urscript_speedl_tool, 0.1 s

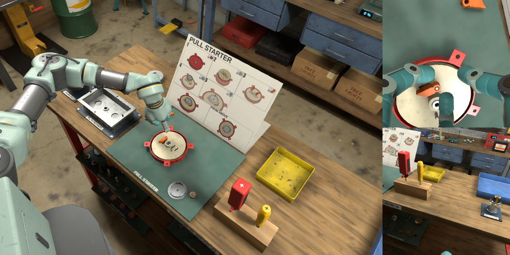R 141 638 -132, 42 12 90, 82 38 -43, 142, tips 0 -82 147, 71 41 147, -71 41 147. L -78 857 698, 13 97 20, 55 -24 80, 30, tips 0 23 147, 20 -12 146, -20 -11 147. Base. Camera 950, 2 78 62, 100 -3 0

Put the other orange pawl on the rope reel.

speedl(in_tool([0.000, 0.000, 0.000, 0.00, 0.00, 0.00]), a=5) # right
rq_move(0) # right
set_thumb([0.000, 0.000, 0.000]) # right
set_index([0.000, 0.000, 0.000]) # right
set_middle([0.000, 0.000, 0.000]) # right
speedl(in_tool([0.031, 0.096, 0.039, -0.24, -0.10, -1.01]), a=5) # left
rq_move(202) # left
set_thumb([0.000, 0.000, 0.000]) # left
set_index([0.000, 0.000, 0.000]) # left
set_middle([0.000, 0.000, 0.000]) # left
set_base([0.000, 0.000, 0.00])
